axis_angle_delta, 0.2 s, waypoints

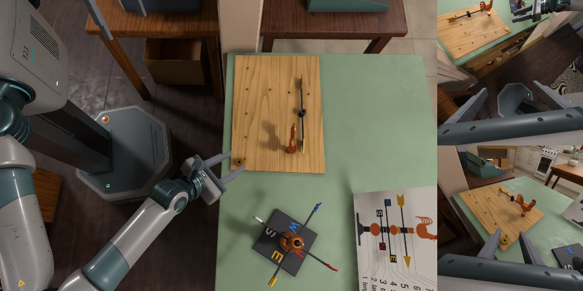R 602 -354 943, 67 38 -64, 50 -87 1, 50. L 358 58 1130, 7 -43 -90, -64 -71 29, 128. Base. Camera 571 -558 1780, -1 30 -95, 99 -15 -6

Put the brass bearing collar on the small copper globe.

right position: -0.3 0.8 -3.4; rotation: 0.02 0.02 1.00 4.5
left position: 0.0 0.0 0.0
base: 0.0 0.0 0.0
